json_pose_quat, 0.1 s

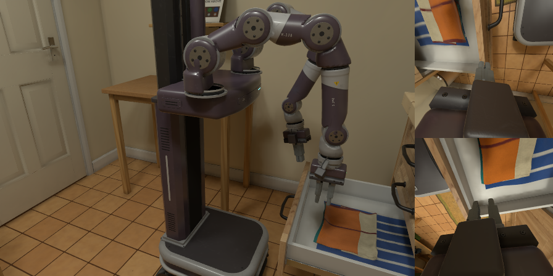R 429 -121 645, 0 0 -100, 100 -1 0, 22. L 317 155 637, 26 -7 -96, -93 26 -27, 2. Base. Camera 438 -946 1167, -41 83 -38, 90 44 -2
{"right": {"position": [0.429, -0.121, 0.645], "rotation": [0.001, -0.710, -0.704, 0.001], "gripper": 0.022}, "left": {"position": [0.317, 0.155, 0.637], "rotation": [0.081, -0.599, 0.789, -0.108], "gripper": 0.002}, "base": [0.000, 0.000, 0.000]}

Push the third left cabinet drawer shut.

{"left": {"position": [0.292, 0.162, 0.617], "rotation": [0.099, -0.568, 0.805, -0.139], "gripper": 0.000}}
